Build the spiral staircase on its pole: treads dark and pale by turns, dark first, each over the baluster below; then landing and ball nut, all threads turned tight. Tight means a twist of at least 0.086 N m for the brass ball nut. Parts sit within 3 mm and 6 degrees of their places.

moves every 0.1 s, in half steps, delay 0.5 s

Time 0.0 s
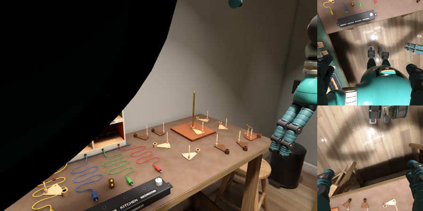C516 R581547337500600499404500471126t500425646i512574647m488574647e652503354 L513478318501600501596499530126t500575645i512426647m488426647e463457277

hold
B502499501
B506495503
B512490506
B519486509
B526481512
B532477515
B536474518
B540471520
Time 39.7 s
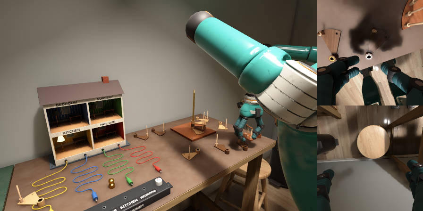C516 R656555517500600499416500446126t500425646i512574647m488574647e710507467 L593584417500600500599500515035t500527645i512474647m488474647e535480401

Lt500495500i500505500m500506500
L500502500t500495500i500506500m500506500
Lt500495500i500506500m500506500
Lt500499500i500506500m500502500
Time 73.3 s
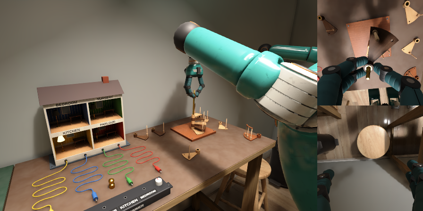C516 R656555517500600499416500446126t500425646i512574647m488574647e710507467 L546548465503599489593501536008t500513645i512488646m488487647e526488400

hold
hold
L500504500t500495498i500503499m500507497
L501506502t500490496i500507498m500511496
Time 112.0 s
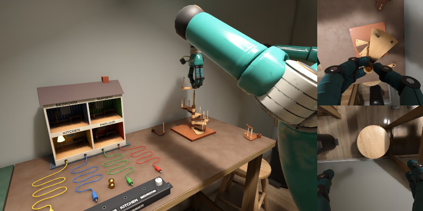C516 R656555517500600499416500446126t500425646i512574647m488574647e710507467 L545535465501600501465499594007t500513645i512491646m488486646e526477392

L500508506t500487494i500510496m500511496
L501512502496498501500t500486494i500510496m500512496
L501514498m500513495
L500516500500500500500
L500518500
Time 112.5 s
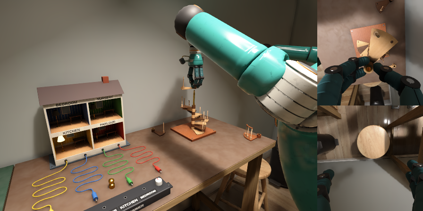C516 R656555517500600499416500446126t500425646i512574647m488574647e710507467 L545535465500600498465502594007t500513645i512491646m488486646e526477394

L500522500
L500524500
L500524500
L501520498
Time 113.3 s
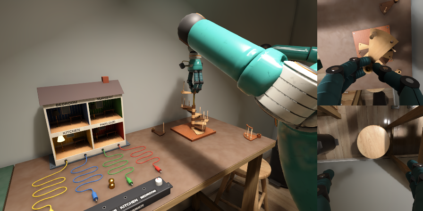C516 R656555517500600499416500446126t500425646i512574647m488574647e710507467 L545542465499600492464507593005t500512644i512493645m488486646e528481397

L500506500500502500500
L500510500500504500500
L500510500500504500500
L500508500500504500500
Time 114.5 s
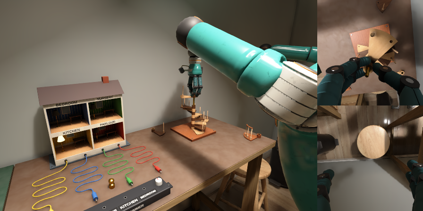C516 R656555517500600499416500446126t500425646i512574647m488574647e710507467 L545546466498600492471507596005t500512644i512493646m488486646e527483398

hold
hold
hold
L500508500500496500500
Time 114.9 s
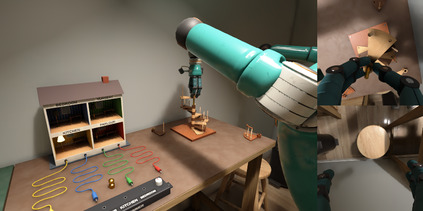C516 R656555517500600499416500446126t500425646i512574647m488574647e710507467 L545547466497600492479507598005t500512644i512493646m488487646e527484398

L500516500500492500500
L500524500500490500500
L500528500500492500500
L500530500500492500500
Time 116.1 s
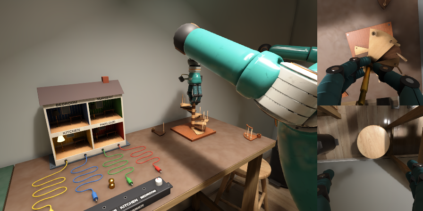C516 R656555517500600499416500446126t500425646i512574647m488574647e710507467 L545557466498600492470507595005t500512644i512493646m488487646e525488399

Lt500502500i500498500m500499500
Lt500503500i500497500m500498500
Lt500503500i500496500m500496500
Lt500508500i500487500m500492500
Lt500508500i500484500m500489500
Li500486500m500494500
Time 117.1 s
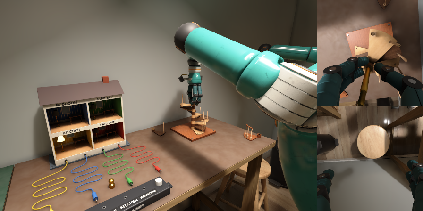C516 R656555517500600499416500446126t500425646i512574647m488574647e710507467 L544557466498600492470507595015t500517645i512488646m488482646e526487399

L487410494500496500500
L469410486500482500500
L443434474500456500500m500499500
L423464466502434501500
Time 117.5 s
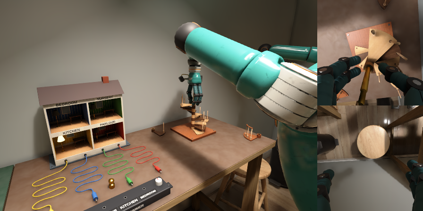C516 R656555517500600499416500446126t500425646i512574647m488574647e710507467 L545556466498600492470507595032t500525645i512475646m488476647e526487399

L415484464502420501500
L418502469502414501500e463488455
L425518479504412501500
L434532490503412503500
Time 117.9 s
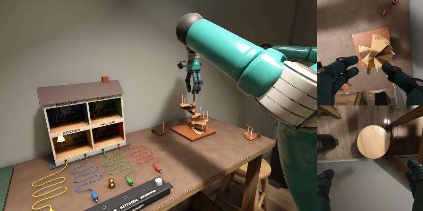C516 R656555517500600499416500446126t500425646i512574647m488574647e710507467 L541539464499600492464507593041t500530646i512471647m488472646e526480395

L444548500501412502500
L452554508501412502500
L460560513501412502500
L466562517501412502500
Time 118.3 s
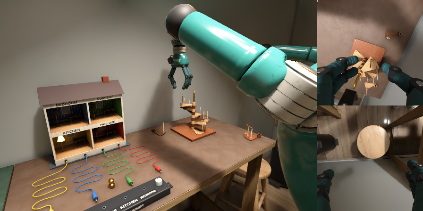C516 R656555517500600499416500446126t500425646i512574647m488574647e710507467 L524534457503600494420506559041t500530646i512471647m488471646e518477386

L466562517501412504500
L463566518501412504500
L461572519501410504500
L461574519499416504500
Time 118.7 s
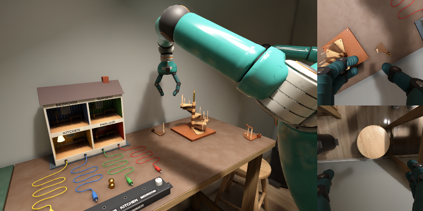C516 R656555517500600499416500446126t500425646i512574647m488574647e710507467 L511544457504600499400504497041t500530646i512471647m488471646e513480383

L461572519499428502500
L465564519499444502500
L470554516499466502500
L480536511500484500500
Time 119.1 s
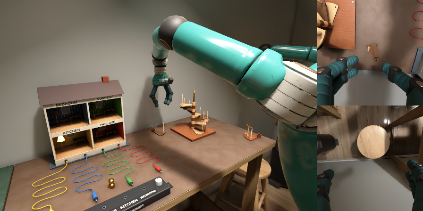C516 R656555517500600499416500446126t500425646i512574647m488574647e710507467 L503557460502600502423503436041t500530646i512471647m488471646e513485387

L490516505
hold
hold
hold
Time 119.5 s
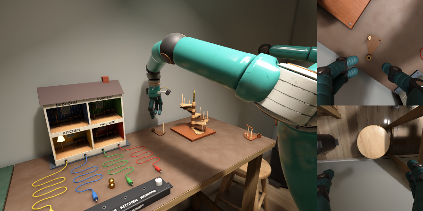C516 R656555517500600499416500446126t500425646i512574647m488574647e710507467 L495573465500600501468501405041t500530646i512471647m488471646e514496394

L500526500t500495500i500505500m500505500
L502552501501500502500
L502558501t500494500i500505500
L500546500t500494500i500505500m500505500
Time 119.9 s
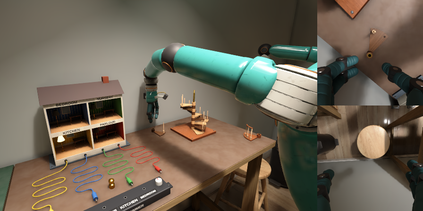C516 R656555517500600499416500446126t500425646i512574647m488574647e710507467 L492577466501600501475501403041t500530646i512471647m488471646e515502397

L500536500t500494500i500505500m500504500
L500528500t500494500i500505500m500504500
L500518500t500494500i500505500m500505500
L500510500t500495500i500505500
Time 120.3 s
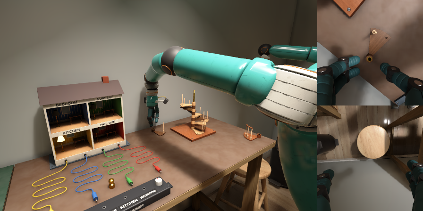C516 R656555517500600499416500446126t500425646i512574647m488574647e710507467 L492585466499600502474501403034t500526646i512475647m488475646e515504397

Lt500495500i500505500m500504500
L500502500t500495500i500505500m500505500
Lt500495500i500505500
Lt500494500i500505500m500505500
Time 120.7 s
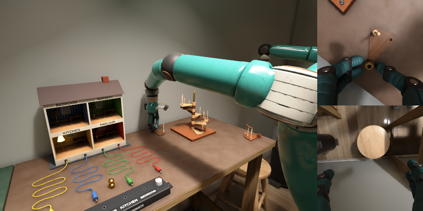C516 R656555517500600499416500446126t500425646i512574647m488574647e710507467 L492592466499600502475501403022t500519646i512480647m488479646e515509398

Lt500498499i500501499m500501499
Lt500496497i500503498m500503498
Lt500493496i500506497m500506498
Lt500491496m500507498
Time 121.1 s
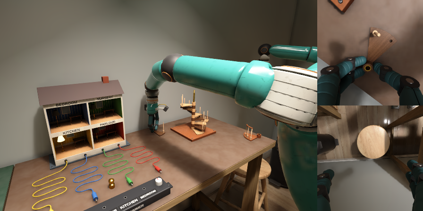C516 R656555517500600499416500446126t500425646i512574647m488574647e710507467 L492593466499600502475502403011t500513646i512486647m488484646e515510398

Li500506498
hold
L500496500
L502474501
L506448500500504500500
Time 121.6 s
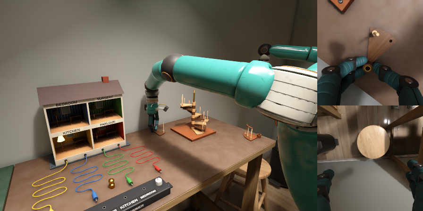C516 R656555517500600499416500446126t500425646i512574647m488574647e710507467 L492593466499600502475502403008t500512645i512487646m488485646e515510398

L523422501500524500500
L542406498501550498500
L551398499501570498500
L555400498500582500500
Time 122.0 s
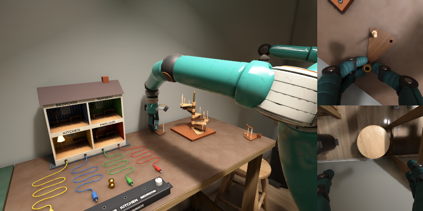C516 R656555517500600499416500446126t500425646i512574647m488574647e710507467 L492593466499600502475502403007t500511645i512487646m488485646e515510398

L552404499500588500500
L550410501501588498500
L548412500499588498500
L550414501498588499500
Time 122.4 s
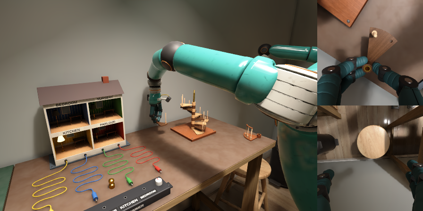C516 R656555517500600499416500446126t500425646i512574647m488574647e710507467 L497577466500600502457502410007t500511645i512487646m488485646e514499395

L552414501500588500500
L556416500501588498500
L575434500499586498500
L592458499498578499500
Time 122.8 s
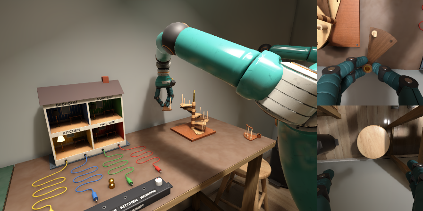C516 R656555517500600499416500446126t500425646i512574647m488574647e710507467 L509556466501600503412502453007t500511645i512487646m488485646e516487391

L592488499498564499500e528482511
L580510499499544498500
L559518499501522498500
L540514500500508500500
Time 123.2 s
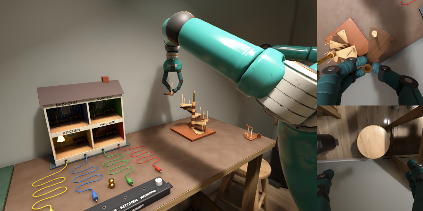C516 R656555517500600499416500446126t500425646i512574647m488574647e710507467 L520537466502600502402502518007t500511645i512487646m488485646e519481390

L519506499
L506502500
L500500500501498498500
hold
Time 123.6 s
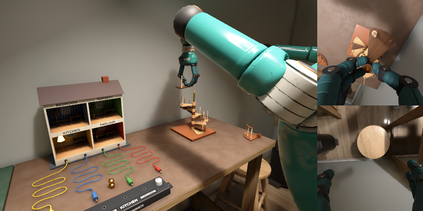C516 R656555517500600499416500446126t500425646i512574647m488574647e710507467 L539533465503600499421503561007t500511645i512487646m488485646e525477392

Lt500491497i500507498m500509497
L498506501499500498500t500487494i500511496m500513495
L498510501499500496500t500486494
L498514501t500485493i500511496m500513495
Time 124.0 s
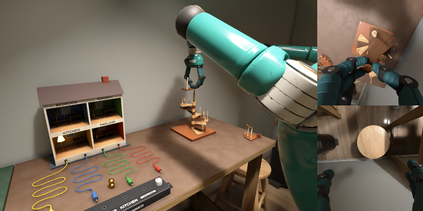C516 R656555517500600499416500446126t500425646i512574647m488574647e710507467 L545535465502600499423502564007t500511645i512487646m488485646e526477393

L498516499
L500518500
L500518500
L500512500
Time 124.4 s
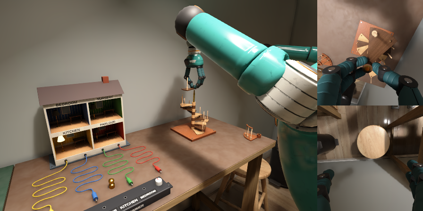C516 R656555517500600499416500446126t500425646i512574647m488574647e710507467 L545536465504600499423504564007t500511645i512488646m488486646e526477393

hold
hold
L500500500500498500500
L500502500500496500500
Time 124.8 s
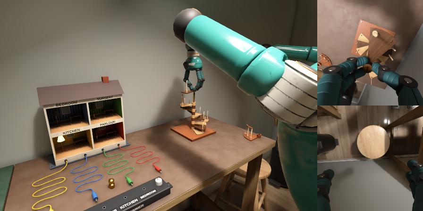C516 R656555517500600499416500446126t500425646i512574647m488574647e710507467 L544539465505600499423505564006t500510645i512488646m488486646e524479393

L500504500
L500504500
L500504500500504500500
L502504501500508500500
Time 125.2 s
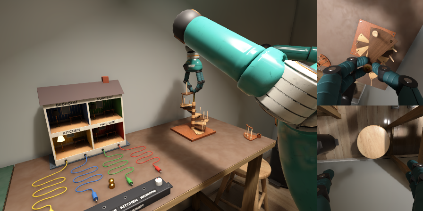C516 R656555517500600499416500446126t500425646i512574647m488574647e710507467 L544540465505600499423505564006t500510645i512489646m488486646e524479393

L502504501500508500500
L502502501500508500500
L502502501500510500500
L502504501500510500500
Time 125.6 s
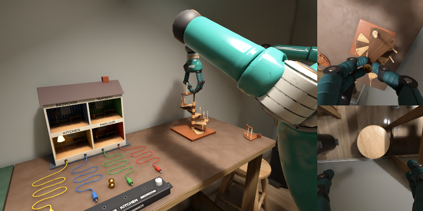C516 R656555517500600499416500446126t500425646i512574647m488574647e710507467 L544541465505600499422505563006t500510645i512489646m488486646e524480393

L500504500500510500500
L500504500500508500500
L500504500
L502504501
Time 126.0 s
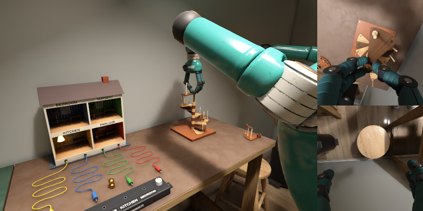C516 R656555517500600499416500446126t500425646i512574647m488574647e710507467 L544542465505600499426504568006t500511645i512489646m488486646e524480394

hold
hold
L500498500
L501492498500498500500m500514494
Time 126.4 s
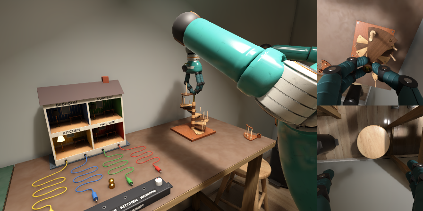C516 R656555517500600499416500446126t500425646i512574647m488574647e710507467 L544542466505600498431504572006t500510645i512489646m488486646e524481394

L501490498500496500500
L500490500500492500500
L500494500501490498500
L500496500500492500500
hold
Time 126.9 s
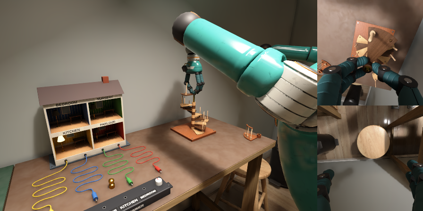C516 R656555517500600499416500446126t500425646i512574647m488574647e710507467 L544542466504600498431504572006t500510645i512489646m488486646e524481394

L500500500500498500500
hold
hold
L500502500500498500500
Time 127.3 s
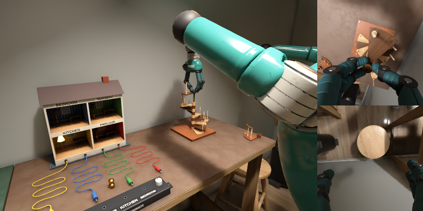C516 R656555517500600499416500446126t500425646i512574647m488574647e710507467 L544541465505600499427505568006t500510645i512489646m488486646e524480394

L502504501500496500500
L500504500500496500500
L500506500
L502506501500504500500
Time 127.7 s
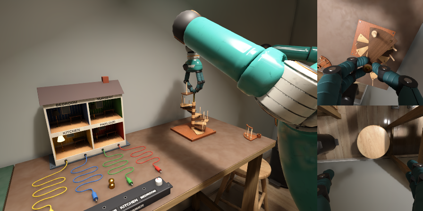C516 R656555517500600499416500446126t500425646i512574647m488574647e710507467 L544541465505600499426504567006t500510645i512489646m488486646e524480393

L502504501500508500500
L502502501500510500500
L502504501500510500500
L502504501500510500500
